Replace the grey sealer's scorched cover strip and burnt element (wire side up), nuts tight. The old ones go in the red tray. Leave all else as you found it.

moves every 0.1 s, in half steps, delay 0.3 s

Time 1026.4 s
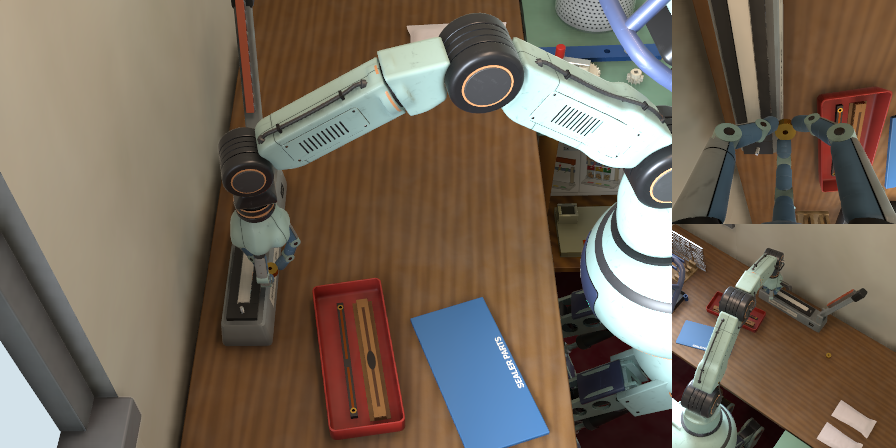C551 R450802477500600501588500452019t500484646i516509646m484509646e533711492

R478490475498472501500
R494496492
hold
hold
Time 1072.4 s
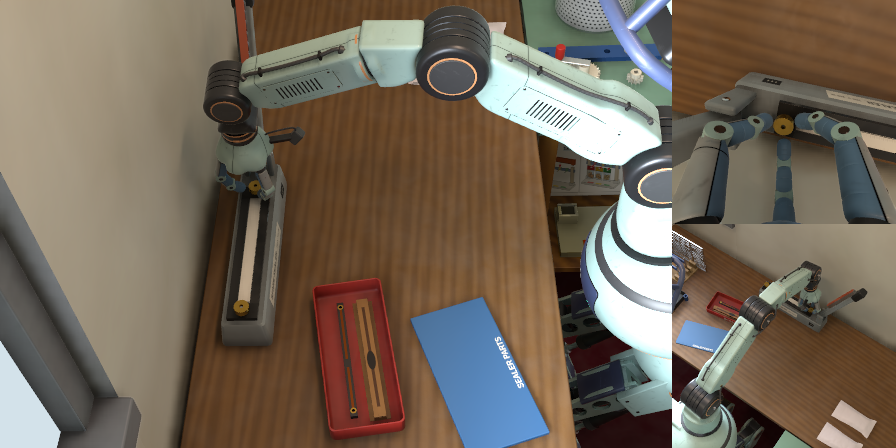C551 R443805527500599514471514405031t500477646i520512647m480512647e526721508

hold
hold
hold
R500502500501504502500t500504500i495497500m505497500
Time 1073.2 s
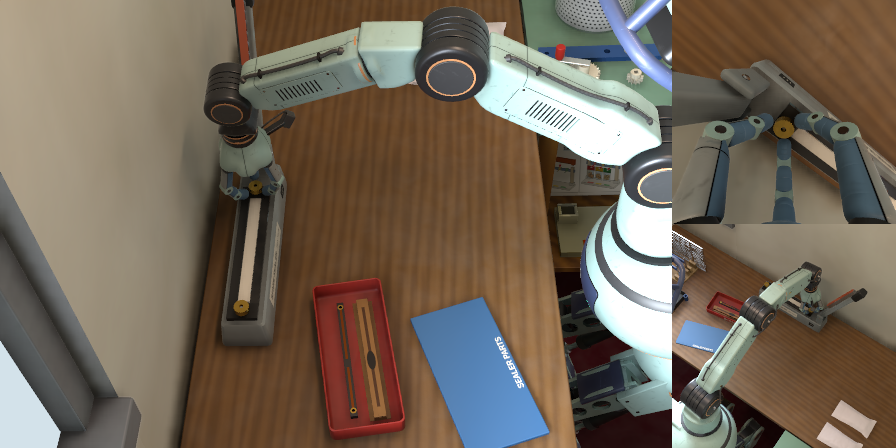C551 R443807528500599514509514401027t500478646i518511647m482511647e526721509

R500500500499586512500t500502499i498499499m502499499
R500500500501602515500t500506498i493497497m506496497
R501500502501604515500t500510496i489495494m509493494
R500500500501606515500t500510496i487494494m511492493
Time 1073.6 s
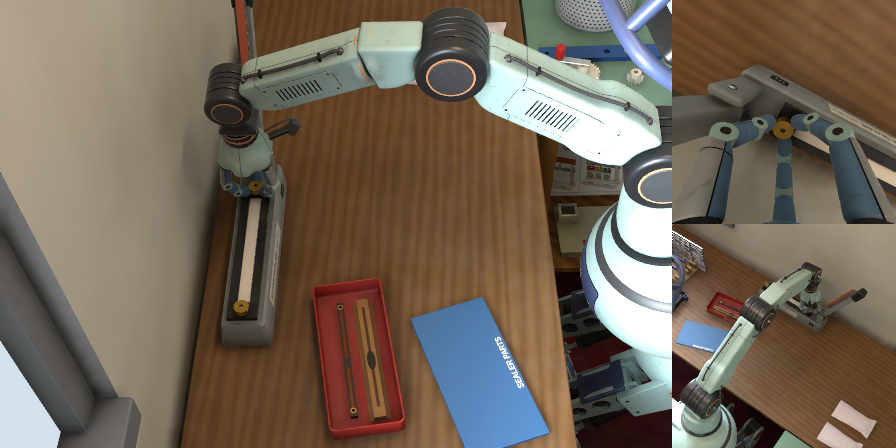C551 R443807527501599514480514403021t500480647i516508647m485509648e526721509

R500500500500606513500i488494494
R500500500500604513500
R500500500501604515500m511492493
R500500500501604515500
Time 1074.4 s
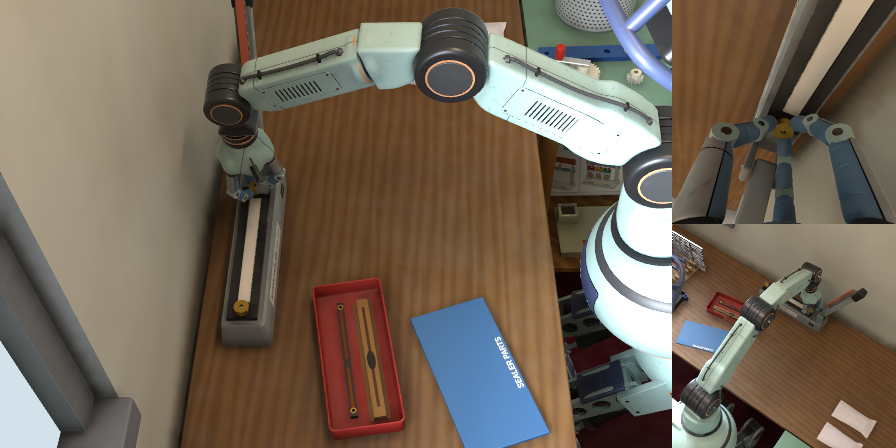C551 R443807528501599514403498524019t500482646i514509646m485509647e525722509

R499498498501606515500
R499498498501606515500
R499498498503598514500
R500498500502560508500
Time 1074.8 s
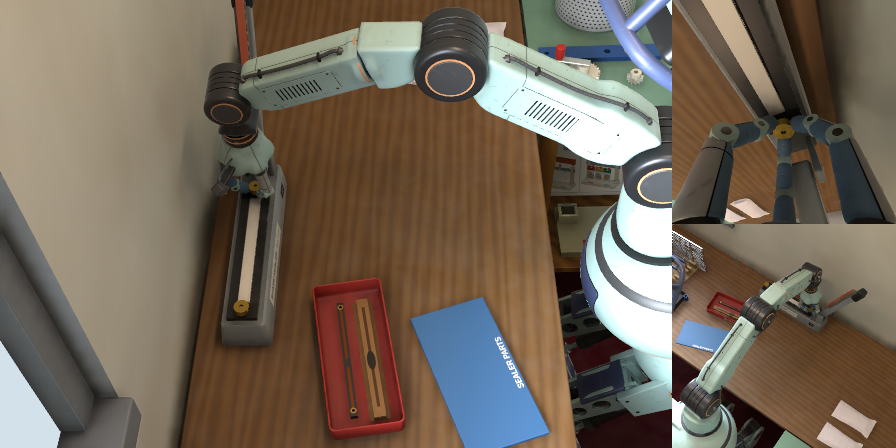C551 R443807528501599513451489586019t500483646i514509646m485509647e526722509

R500498500500520504500
R500498500501504502500t500505498i490495495m511491494
Rt500503499i492496496m508492495
Rm509492495
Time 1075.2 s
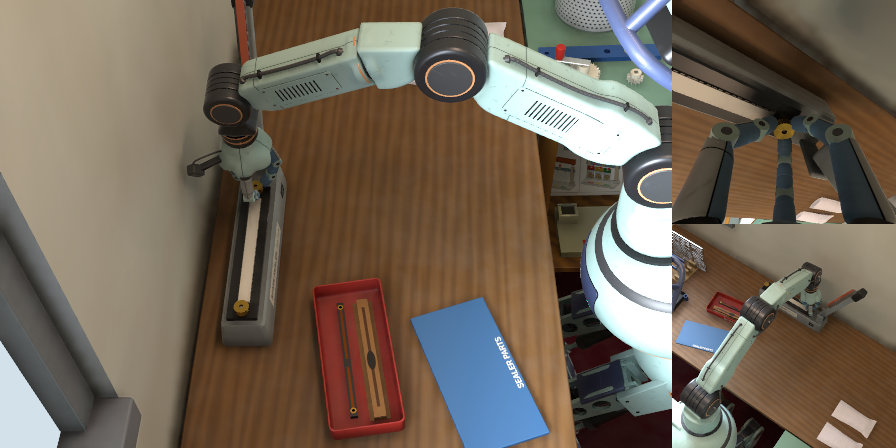C551 R443807528501599514506486599019t500483646i514509647m485510647e525722509

hold
hold
R499498498500496500500t500502499i496498498m505496497
R499496498499492498500t500501500i500500501m501500500
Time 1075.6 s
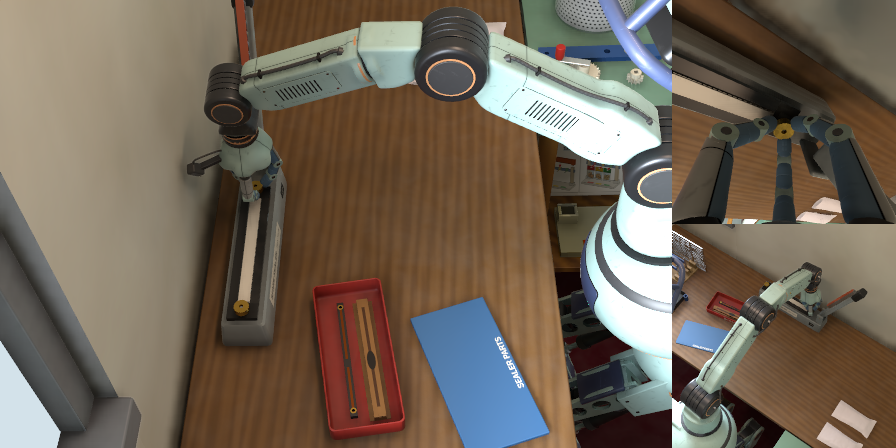C551 R443807528501599514507486599019t500482646i514509647m485509647e526721509

R501492497501486497500t500498500i502501500m498501500
R501490497501478497500t500495500i504502500m497502500
R499492498501444493500m497502499
R500498500500410487500t500497500i504502499m496502499
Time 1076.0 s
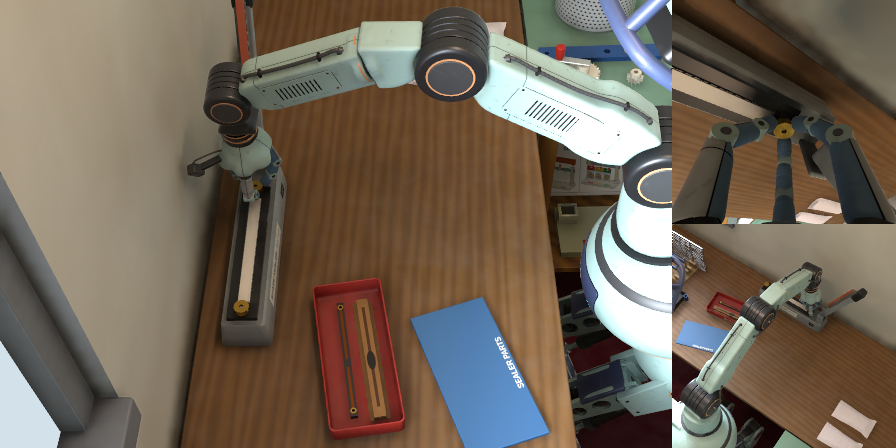C551 R443806528501599514502486599021t500482646i515510647m484510648e526722509

R500502500499396485500
R500500500499394485500i502500500m499500500
R501500502499392485500t500499500
R500500500499392485500
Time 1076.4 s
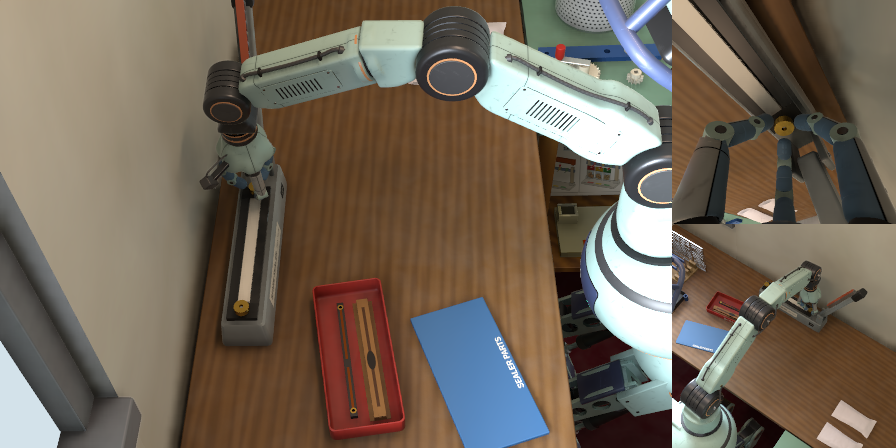C551 R443805527501599514453488587029t500478646i519512647m480512647e526721508

R500500500501390484500
R500500500501392484500
R500500500499392485500
R500500500499392485500
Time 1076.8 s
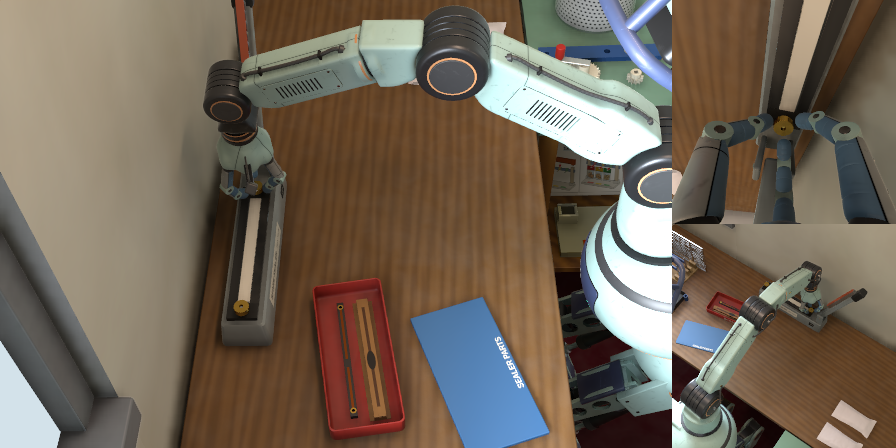C551 R443805527501599514403497525031t500477646i520512647m480512647e526721509

R500500500499392485500
R500500500499392485500
R500500500501392484500
R500500500502396486500
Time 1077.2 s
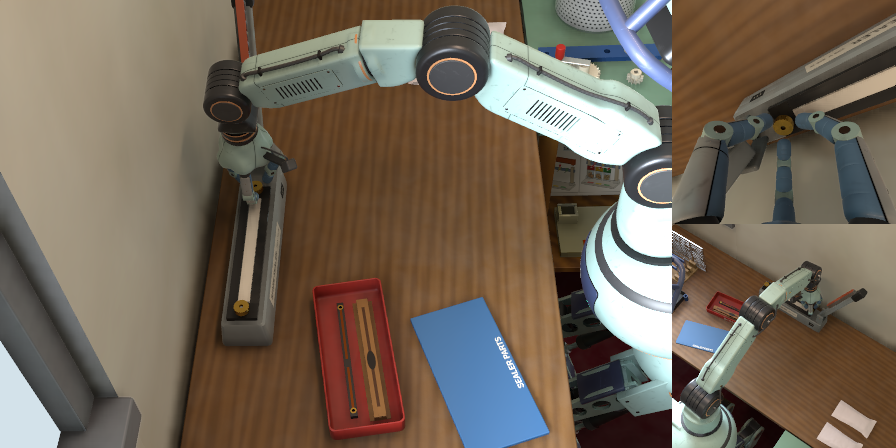C551 R443805527501599514416508446031t500477646i520512647m480512647e526721509

R500504500499420489500
R501508502499452494500
R499506503501478497500
hold
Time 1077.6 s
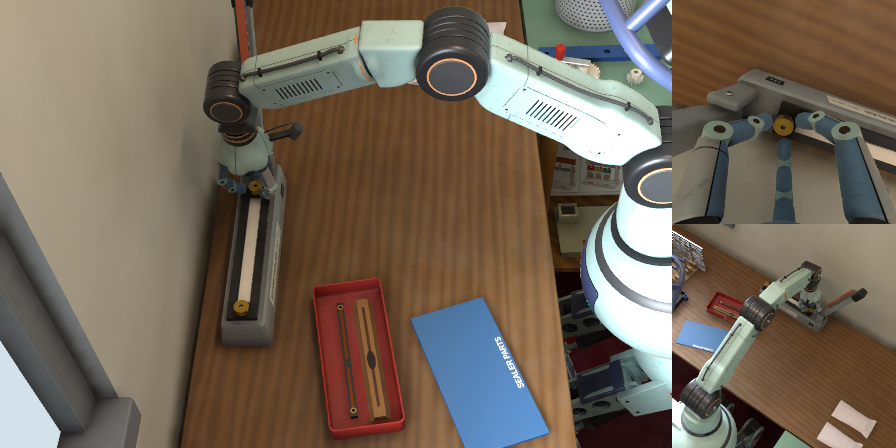C551 R443805527501599514480514403031t500477646i520512647m480512647e526721508

hold
hold
R500504500500504500500t500504501i495497500m505497500
R500506500500508500500
R500504500500508500500t500504501i495497500m505497500
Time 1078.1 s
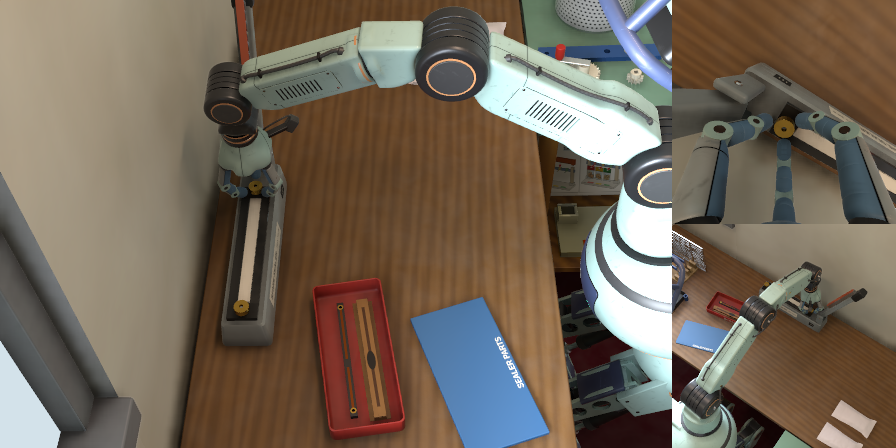C551 R443806528500599514495514401031t500477646i520512647m480512647e526721509

R500500500499514503500t500506500i495497500m505497500
R500500500499548507500t500506500i499499500m505497500
R500500500499582512500t500503499i497498499m502498499
R500502500500598513500t500505497i492496496m506496496
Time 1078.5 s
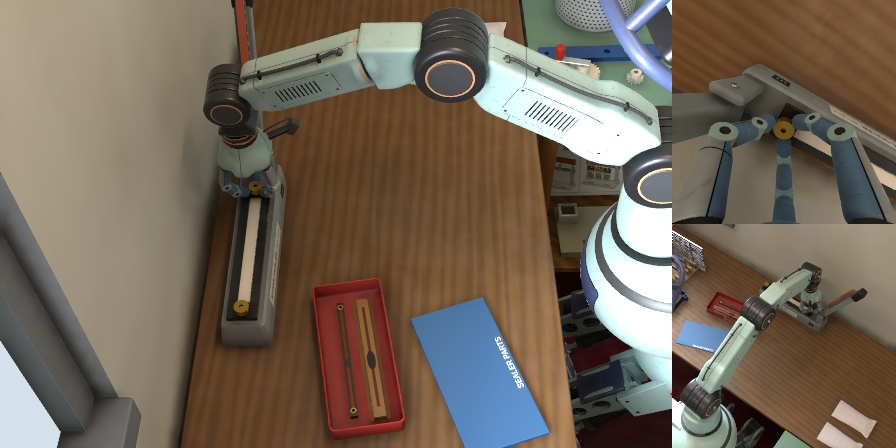C551 R443807528501599514491514401023t500480647i517510647m484509647e525722509

R502502499500600513500t500509495i487494493m510493493
R499500498501600515500t500510495i487494493m512492493
R499500498501600515500t500509496i489495495m511493494
R499500498500600513500i489494495m512493494
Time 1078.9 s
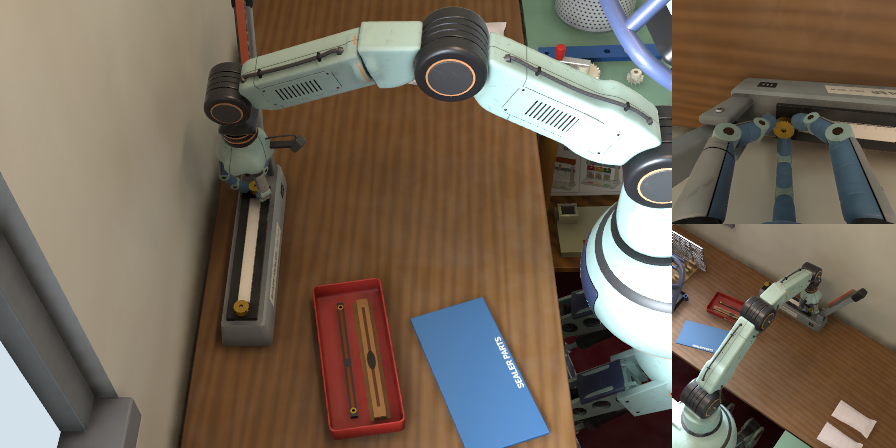C551 R443807528501599514441511420020t500482648i516508647m485509647e526722509

R500500500500602513500t500509496
R500500500501602515500m513493493
R499498498501600515500
R499498498500598513500
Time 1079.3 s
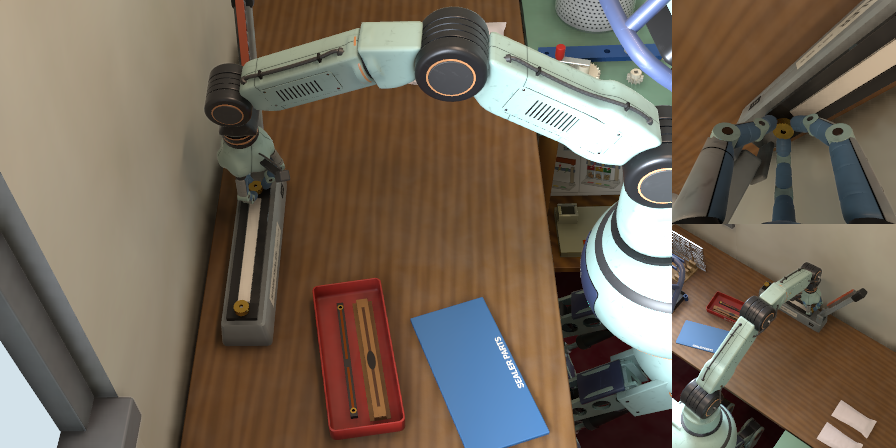C551 R443807528501599514402503483019t500482647i515509646m485508647e526722509

R499500498501600515500
R499500498501600515500
R499498498501600515500
R497498499501600515500
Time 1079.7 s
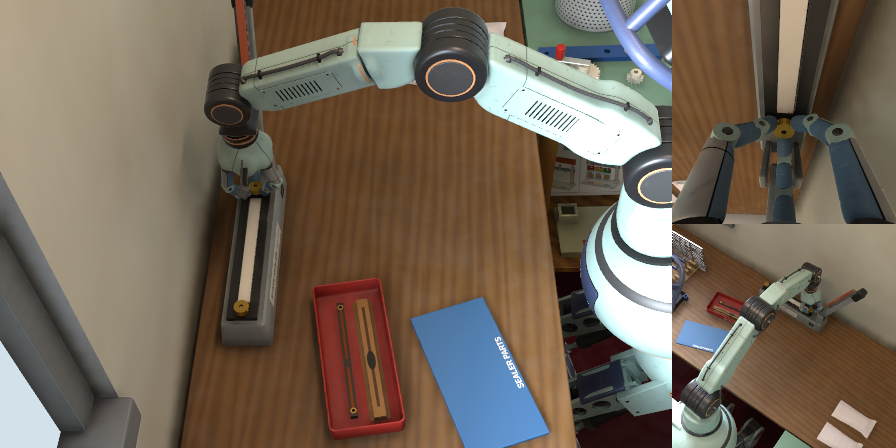C551 R443807528501599514418493556019t500483646i515509647m485509647e525722509

R497500499500594513500t500506497i488493493
R498500501500558509500
R498500501502520504500
hold
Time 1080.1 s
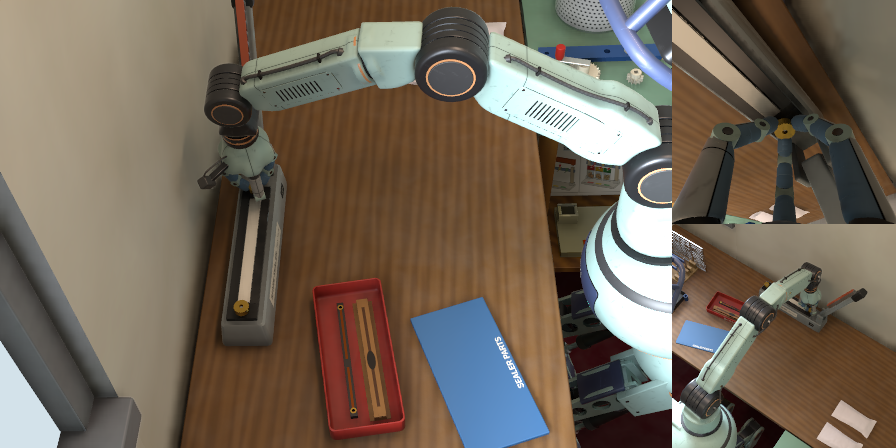C551 R443807528501599514480487597018t500484646i515509647m485510647e526722509

hold
R499498498500496500500t500505499i490495496m509494495
R499496498500490500500t500502500i497498499m503498499
R499492498499486498500t500499500i501500500m499500500
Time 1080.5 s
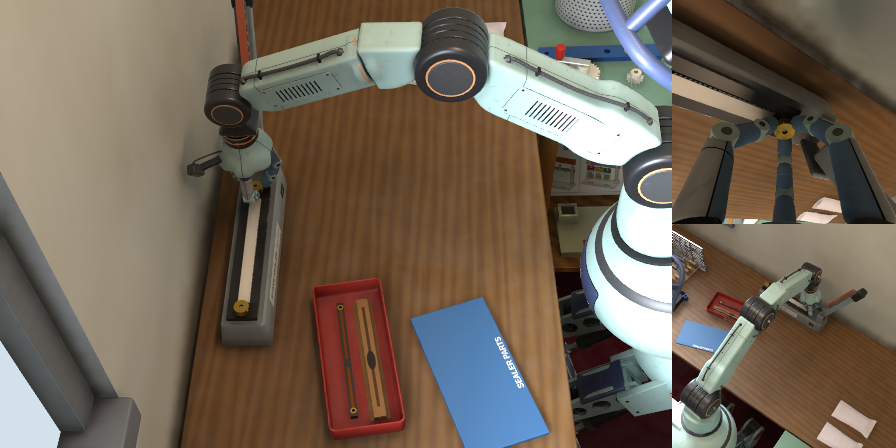C551 R443807528501599514507486599018t500484645i515509647m485510647e525722509

R499488498501478497500t500497500i503501500m498501500
R500490500501448493500t500495499i504502499m497502499
R500496500501416488500
R500502500500402487500t500498500i503502500m497502500
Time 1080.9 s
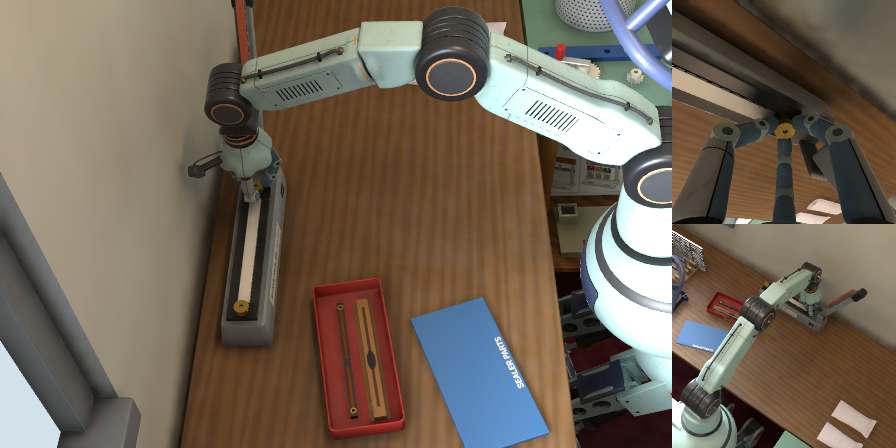C551 R443807527501599514501486599021t500483646i516510648m484510648e526721509

R500502500499400485500t500499501i502501500m498501500
R500500500499398485500t500499501i501500500
R500500500500398487500t500498501
R500500500500400487500
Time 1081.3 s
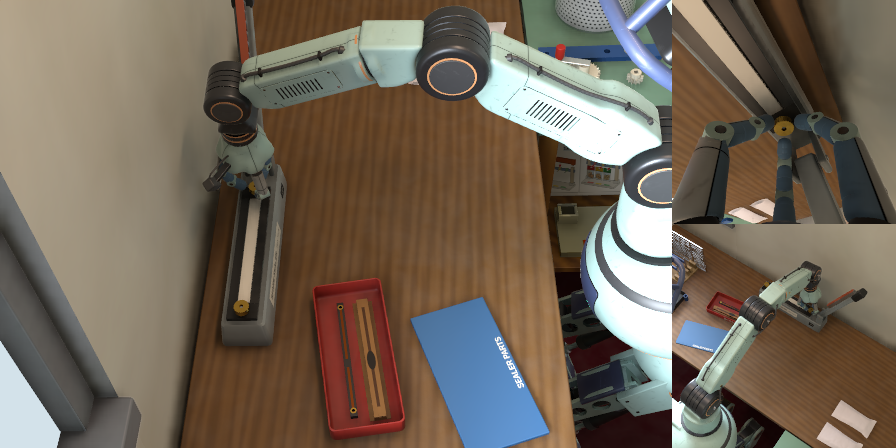C551 R443805527500599514448488584028t500479645i519512647m481512647e526721508

R500500500501400484500m500499500
R500500500501400484500
R500500500500398487500
R500500500500400487500
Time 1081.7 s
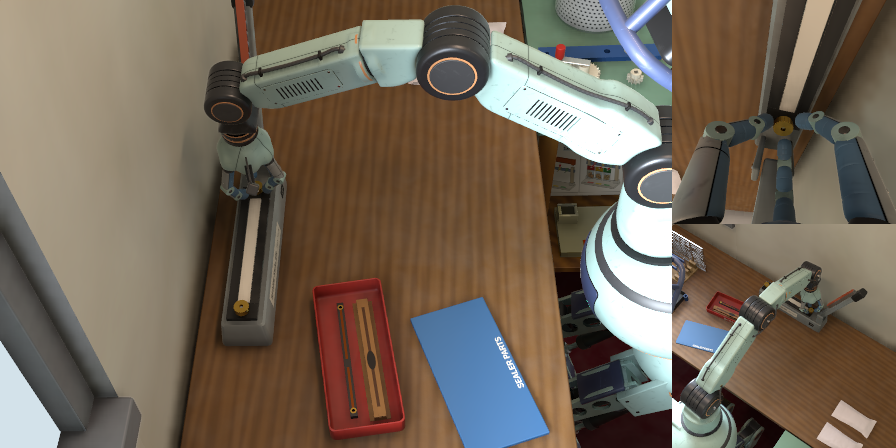C551 R443805527500599514403497523031t500477646i520512647m480512647e526721508

R500500500499402485500
R500500500499400485500
R500500500500404487500
R501504502500426491500
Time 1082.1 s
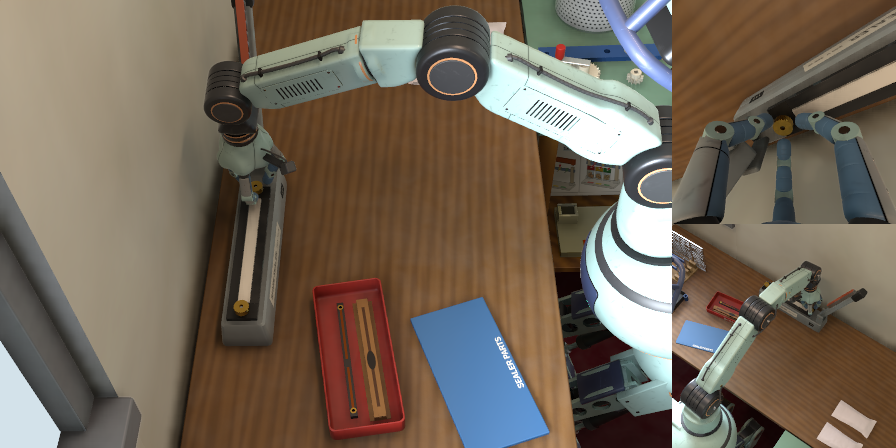C551 R443805527500599514414508449031t500477647i520512647m480512647e526721508

R501508502499454494500
R498506501500478496500
hold
R500500500
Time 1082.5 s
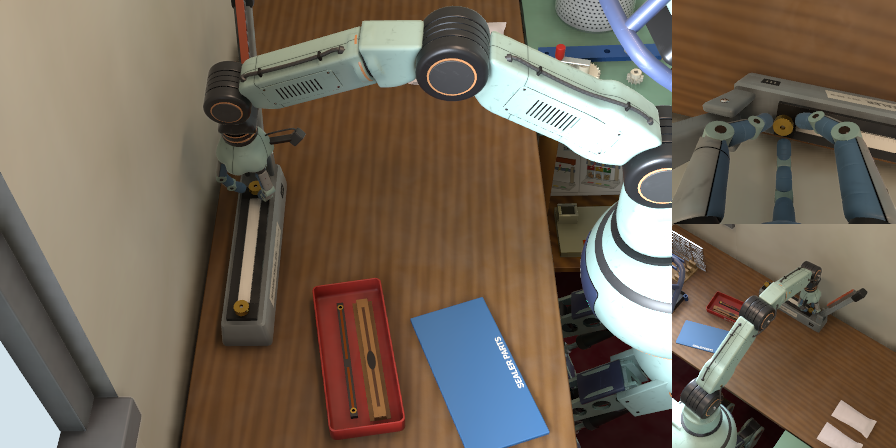C551 R443806527500599514466513407031t500477647i520512647m480511647e526721509

hold
Rt500505500i495497500m505497500
R500502500501504502500
R500504500501508502500t500505500m505497500
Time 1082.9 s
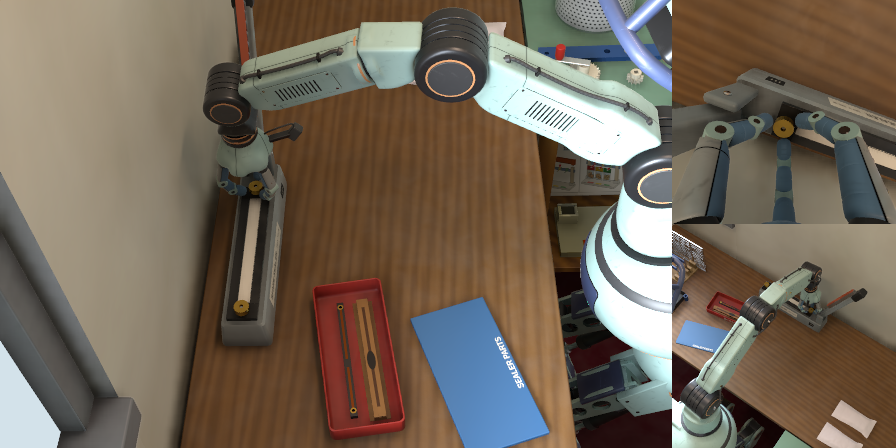C551 R443806528501599514475514404031t500477647i520512647m480511647e525722509

R500504500500508500500t500501500i495497500m506497500
R500502500499514503500i498499499m502499499
R500502500499550507500t500505498i494497497m505497497
R500502500499586512500t500509497i491495495m509495495
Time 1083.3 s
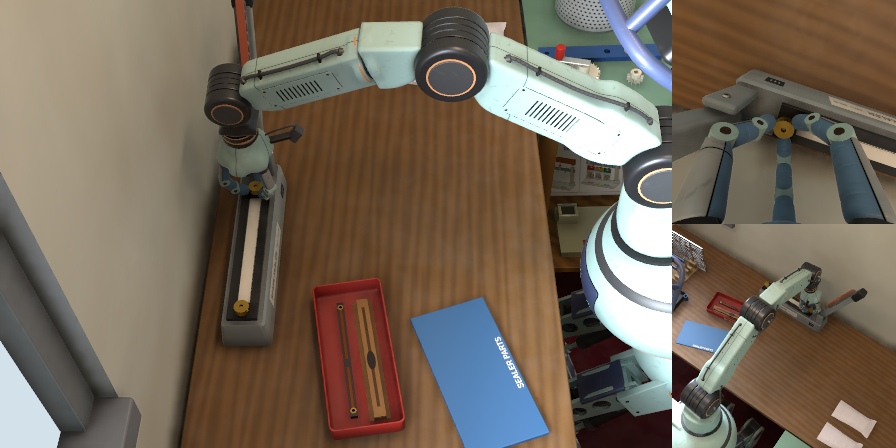C551 R443807528501599514472514405022t500481647i517510647m484509647e526721509

R500500500500602513500t500510495i489494494m511492493
R500500500501606515500m510492494
R500500500501604515500t500509496i489495495
R500500500501606515500
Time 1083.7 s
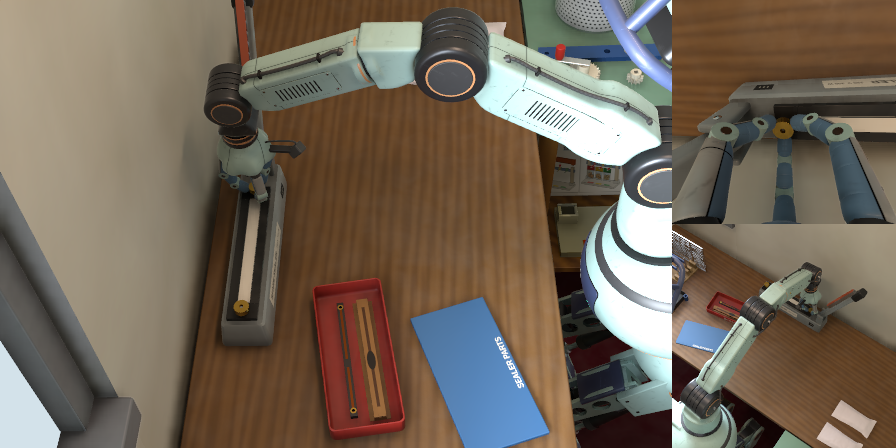C551 R443807528501599514432510428019t500481647i515508646m486509647e526722509

R500500500501606515500m510491494
R501498497501604515500
R501500497499604516500
R500500500499606516500
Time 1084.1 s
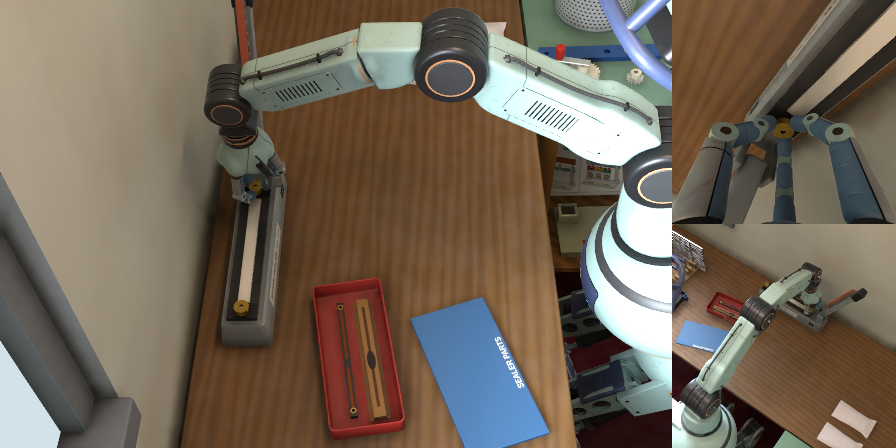C551 R443807528501599514400501500019t500482646i515508646m486509647e525722509

R500498500501606515500
R499500498501606515500
R499500498501606515500
R499500498501600515500
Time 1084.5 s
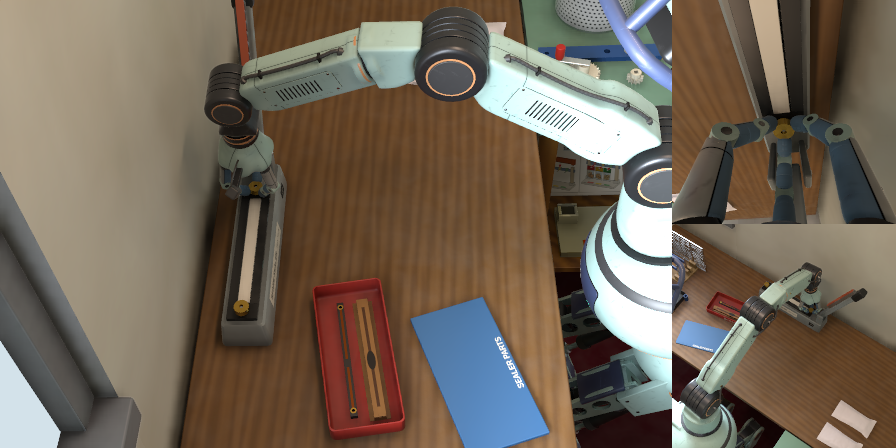C551 R443807528501599514431491571019t500483646i515509646m485509647e526722509

R497500499500562509500t500506498i488495494m511489493
hold
R500500500501502502500i487496494m510488493
hold
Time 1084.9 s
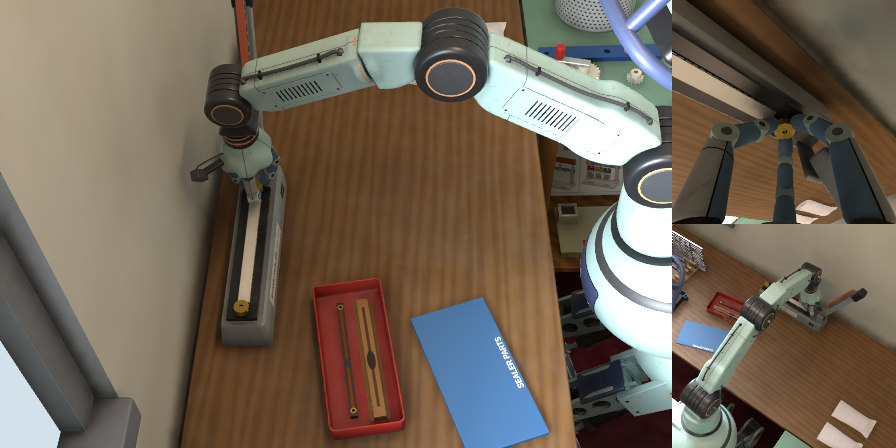C551 R443807528501599514498486599018t500484645i516508647m486511647e526722509

hold
R497498499500496500500t500504498i490497495m508492495
R497496499500492500500t500501500i497499499m503497499
R499492498501488497500t500499500i501500500m499501500
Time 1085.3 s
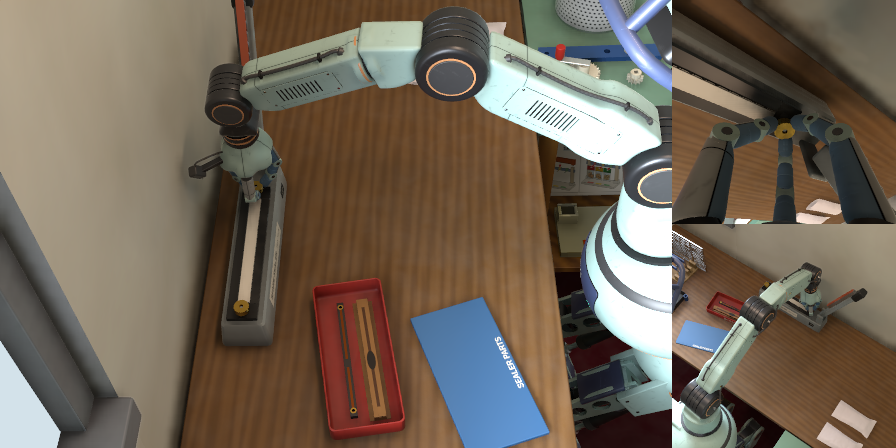C551 R443807528501599514502486599018t500484646i515509647m486510647e526721509

R499488498501478497500t500497500i503501500m498502500
R499492498501446493500t500496499i505502499m497502499
R500498500500414487500t500496500i504502500
R500500500499400485500m496501500
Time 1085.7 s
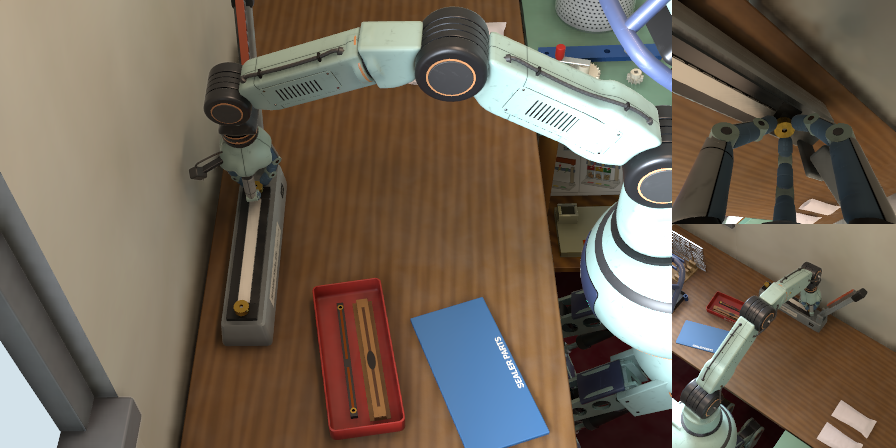C551 R443806528501599514494486599022t500482646i516510647m484511648e526721509

R500500500499396485500m497500500
R500500500500396487500t500499501
R500500500500396487500t500499501m499499500
R500500500499396485500
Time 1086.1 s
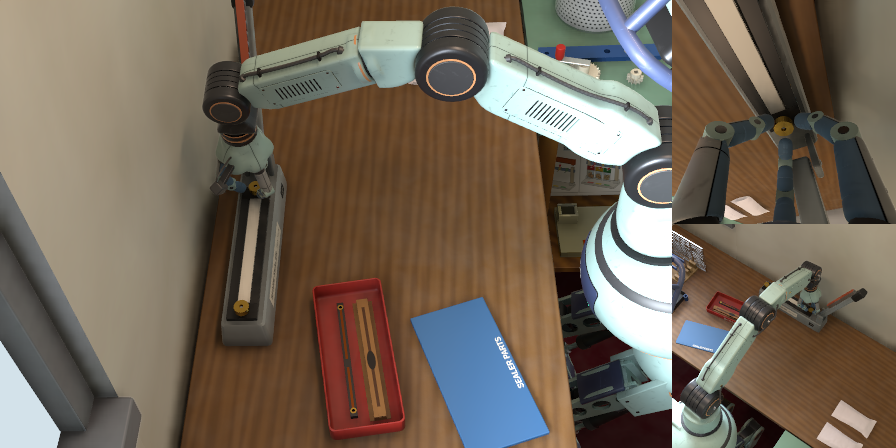C551 R443805527501599514434490575029t500478646i520511647m481513647e526721508

R500500500499396485500t500499500
R500500500499396485500
R500500500502398486500
R500500500502396486500
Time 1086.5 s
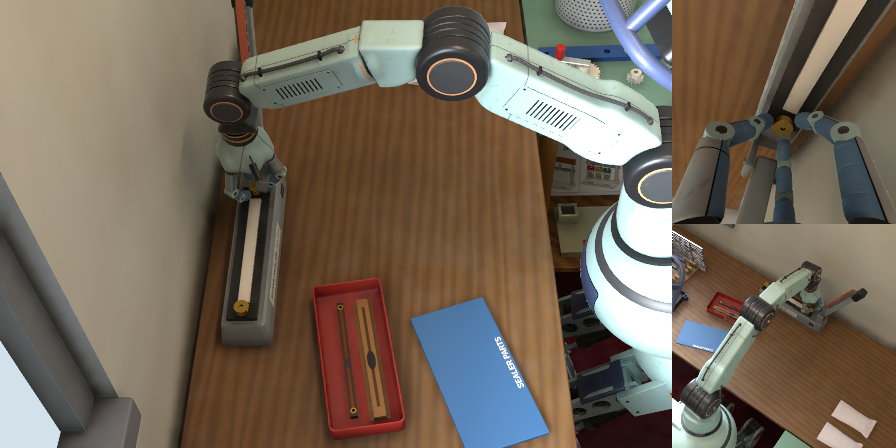C551 R443805527501599514400500505030t500477647i520511647m480512647e526721508

R500500500499396485500
R500500500499396485500
R500500500500398487500
R500500500500398487500
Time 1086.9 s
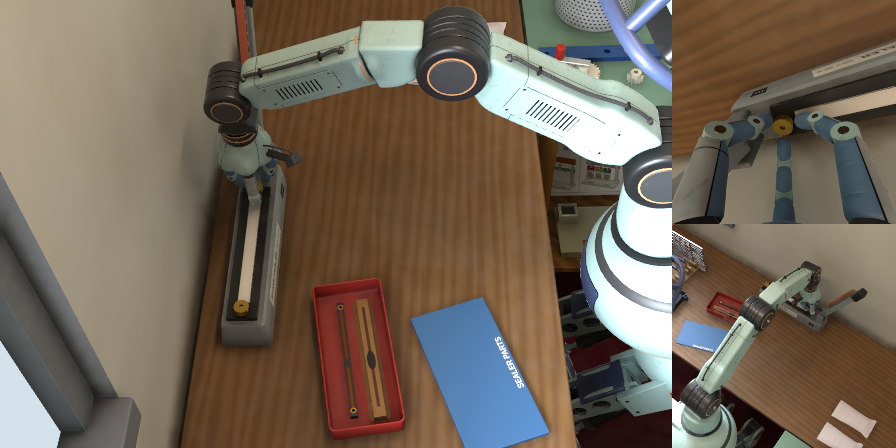C551 R443805527500599514427510433031t500476646i520511647m480512647e526721508

R500500500500402487500
R501504502501426488500
R501508502501452493500
R500506500500476496500
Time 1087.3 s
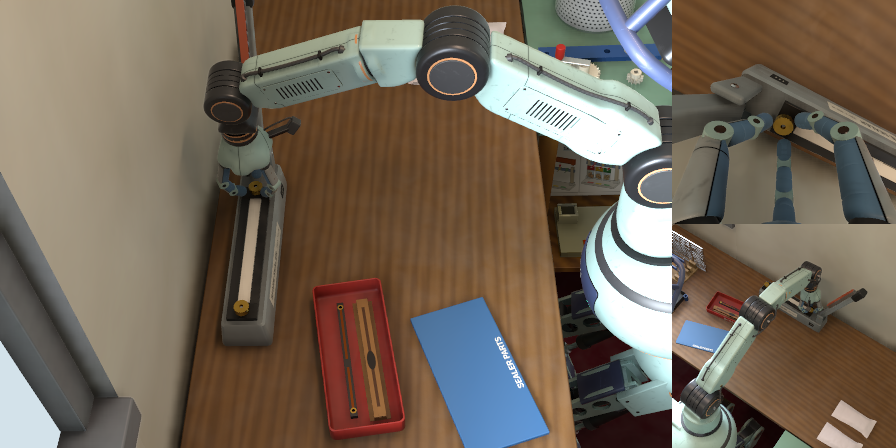C551 R443805527500599514497514401031t500476646i520511647m480512647e526721509

hold
hold
R500502500501504502500t500505500i495497500m505497500
R498504501501508502500
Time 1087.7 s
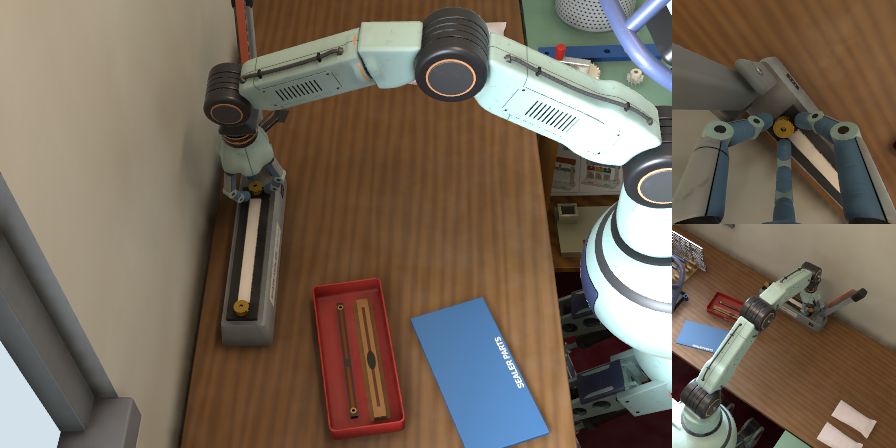C551 R443806528501599514528513405031t500476646i520511647m480512647e526721509

R500504500499510503500t500505500i494497499
R500502500499516503500m505497499
R500500500501544506500t500499500i499500499m505497500
R500500500501576511500t500503499i496498498m503498499
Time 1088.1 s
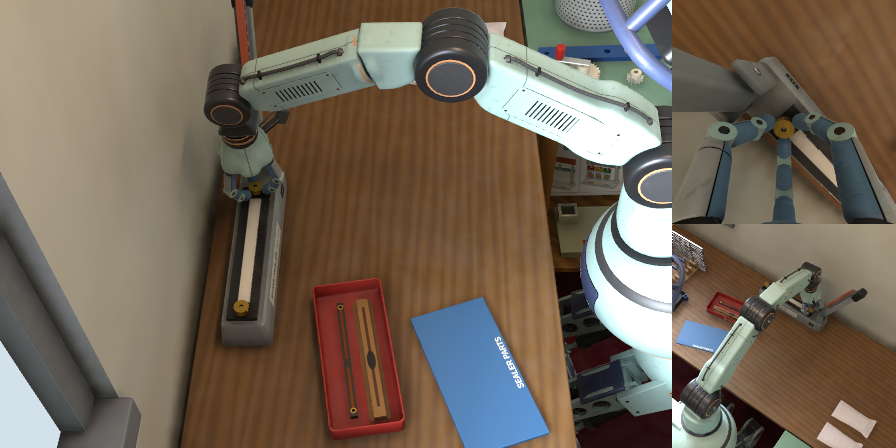C551 R443807528501599514524514404023t500480647i517509647m483510647e526722509

R500500500500592513500t500508497i489495495m508495496
R501500502500594513500t500514494i484491491m513491491
R501500502500594513500t500511495i487494494m509491493
R498500501500596513500m507488494
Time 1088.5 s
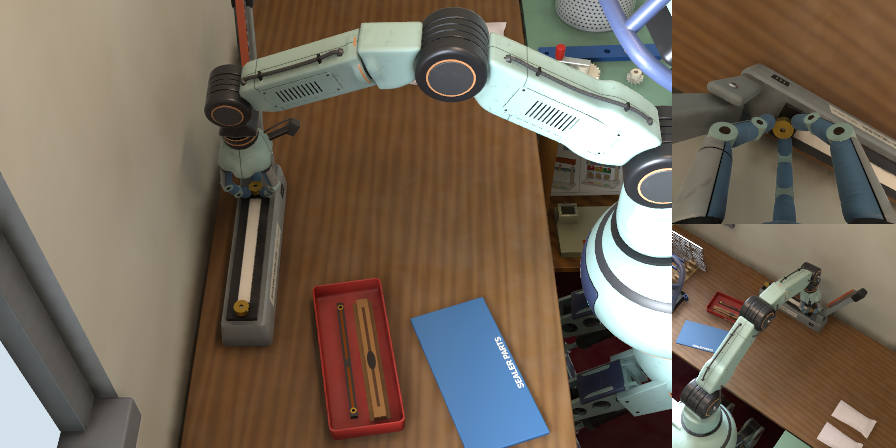C551 R443807527500599514482514403021t500480647i516509647m486510647e526721508

R500498500500594513500
R500498500500594513500i487497495m506486494
R500500500500594513500t500511495i485498494m508486493
R500500500500596513500t500512495i483498493m509485492
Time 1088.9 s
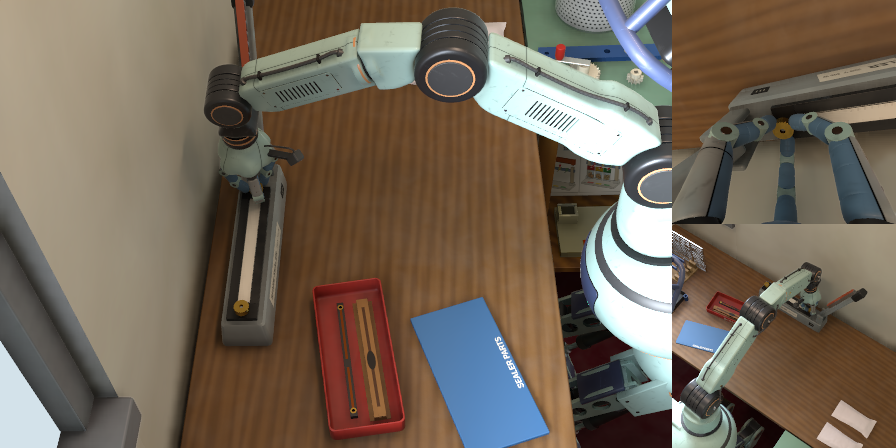C551 R443807528501599514421509439019t500482646i516506646m488512646e525722509

R500500500500594513500t500513494i481499492m511483491
R501500502500588513500i482502493
R501498502500554509500i482503493m510479490
R501498502499520503500i481504493m509478490
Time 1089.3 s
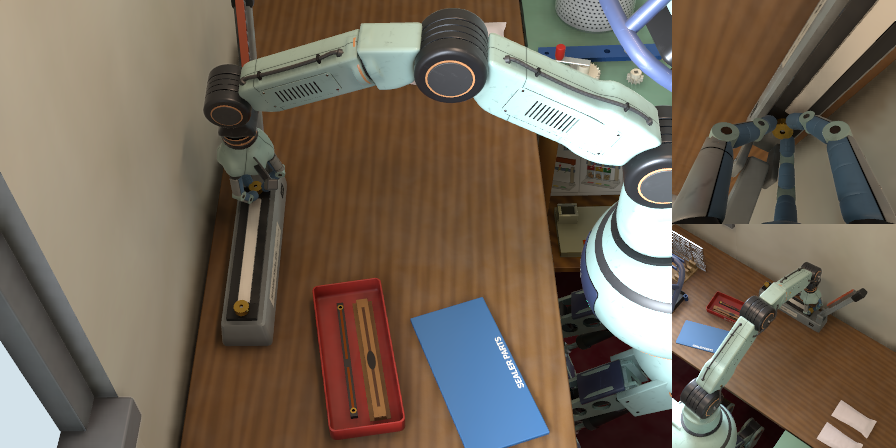C551 R443807527501599514400500506018t500482646i515502645m488512646e525722509

R501498502500504500500
hold
R503500501501508502500t501514493m509476489
R503500501501544506500t501515493
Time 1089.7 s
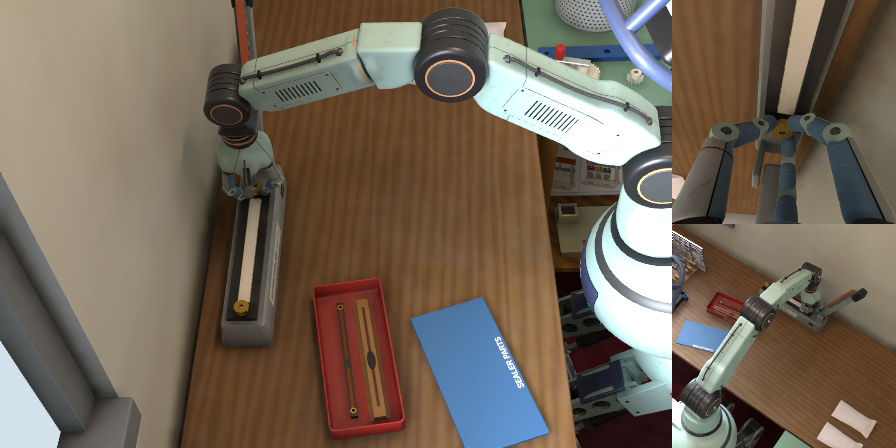C551 R443807527501599513408495538017t500482646i513506646m489513646e525722509

R504500503501576511500
R504500503501558506500
Rt501514493i487495493
R502500499500504500500
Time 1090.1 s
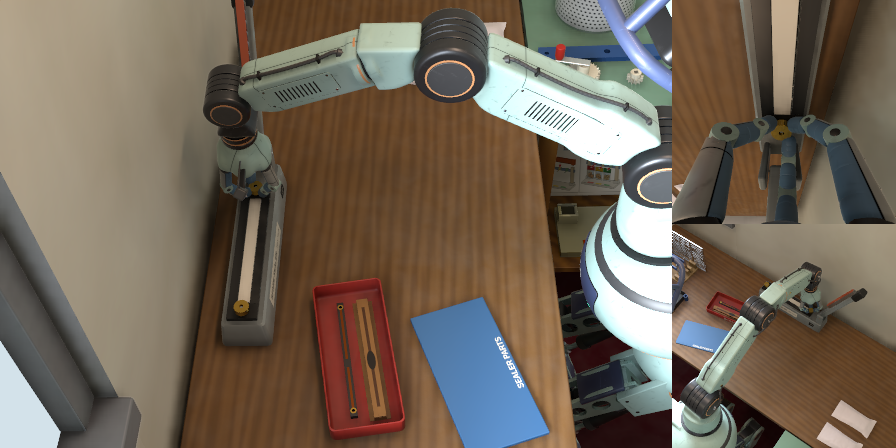C551 R442807527500599514419492557017t500482646i511508645m489513646e525722509

hold
Rt500511495i489496495m511485492
R504498498500496500500t500504499i496499499m503494498
R504496498500492500500t500499500i501501500m499500500
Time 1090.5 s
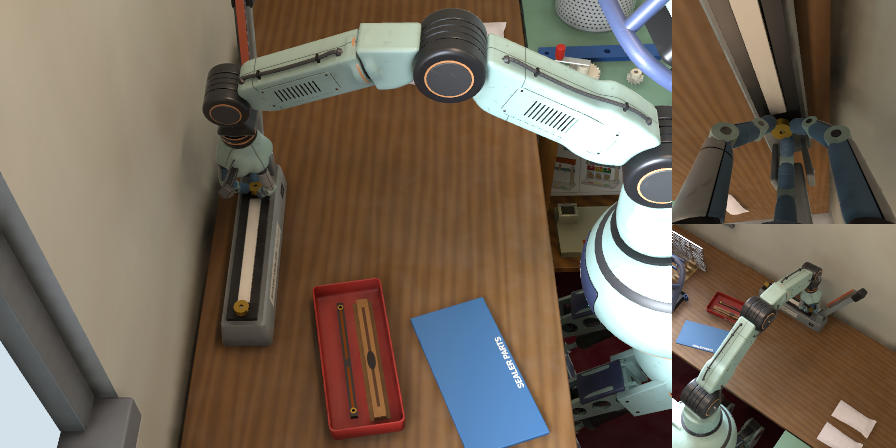C551 R442807528501599514430491571017t500482646i511509646m488512646e525722509

R504494498501488497500t500497500i502502500m497501500
R501490497501484497500t500495499i503502499m495501499
R501492497501484497500t500496500m496501500
R500498500499486498500t500499500i504502500
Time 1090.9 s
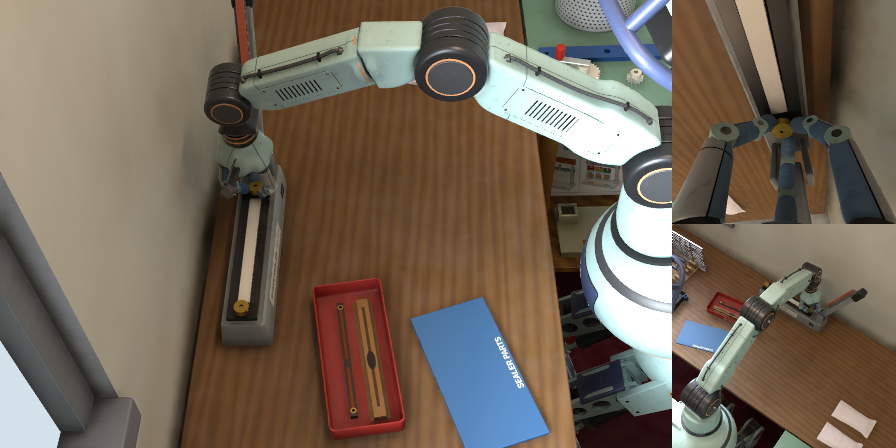C551 R443807528500599514427491568021t500481647i513510647m487514647e526721509

R498504501499478498500t500500501i504501500m497499500
R501508502500472496500i504500500m497498500
R501506502500480496500i503499500
hold
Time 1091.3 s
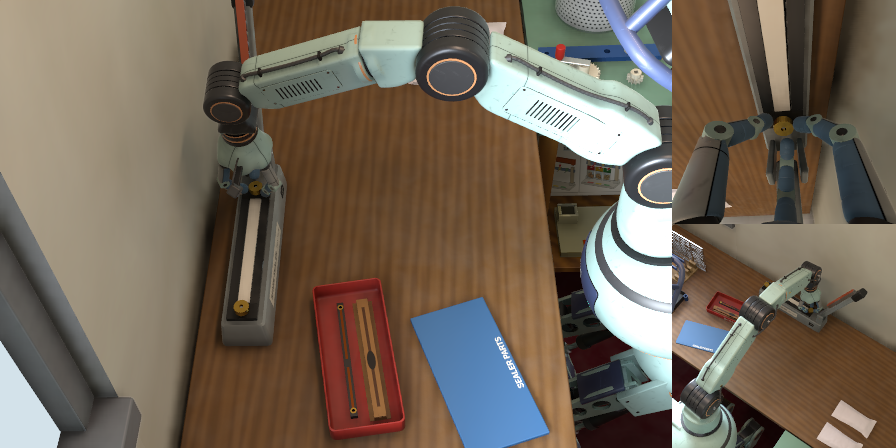C551 R443806527500599514419492559028t500477646i516512646m483514647e526721509

R500500500500498500500i501500501
Rm499499500
Rt500506499i497498500m503497500
R500502500501504502500t500506500i496497500
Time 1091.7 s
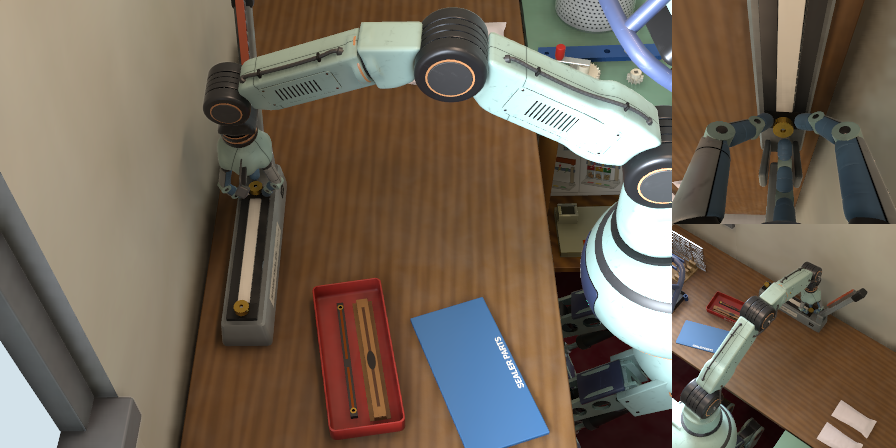C551 R443807528501599514413494549030t500477647i520512646m481512646e525722509

R498504501501508502500t500506500i496497500m504498500
R498502501500510500500t500499500i496498500m504498500
R498502501500510500500t500499499i496498500m500499500
R500502500501508502500i495498500
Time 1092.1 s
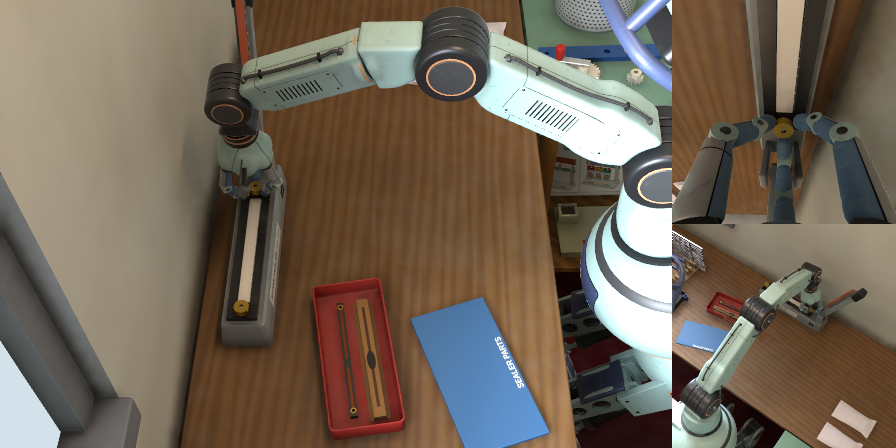C551 R443807528500599514414493550024t500481647i517510647m482510647e526721509

R500502500499514503500t500505498i497498498m504498498
R500500500499542507500t500510497i491495495m512494495
R501500502500570509500t500513495i487492492m515491492
R500500500501580511500i487494493m513491493
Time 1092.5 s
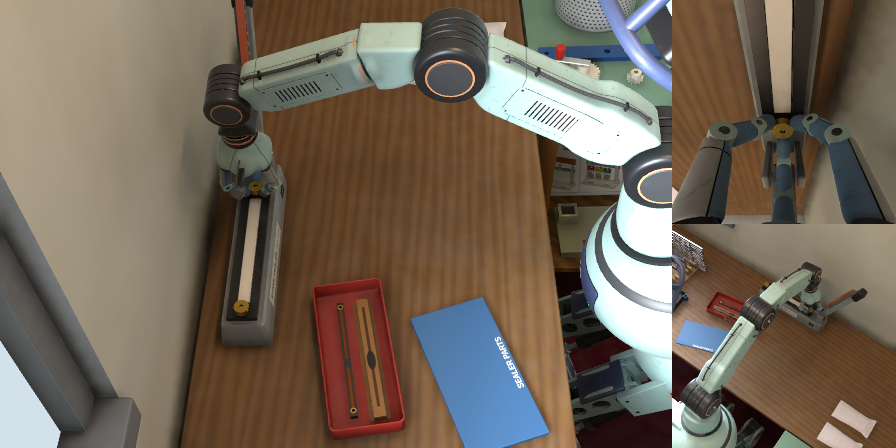C551 R443807528501599514418492556022t500480647i515509647m483510647e525722509

R500500500502582513500i485495492m510489493
R499500498500584513500t500512494i482497491m510486493
R500502500499580512500t500513494i479498490m510483491
R501500502501550506500t500514494i478499490m511478490
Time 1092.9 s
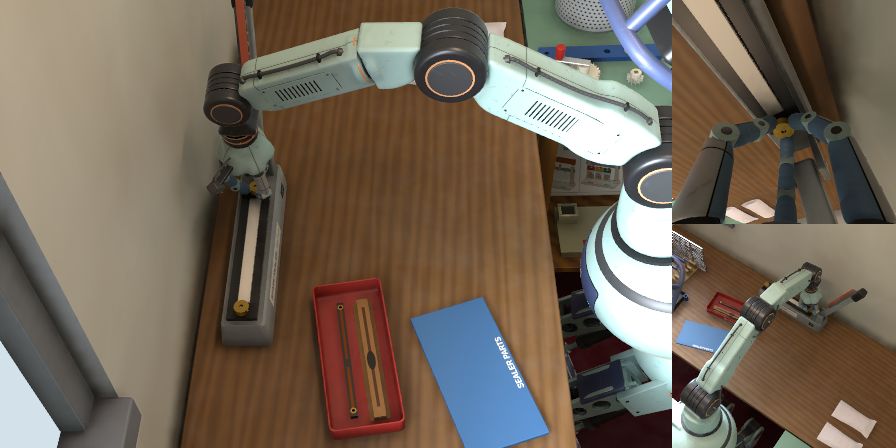C551 R443807528501599514457488589018t500483646i516504646m488513646e525722509

R501500502501518502500i478502490m509475490
Ri479504491m508474490
Rt501514493i479505491m508473489
Rt500511495i485501494m508480492
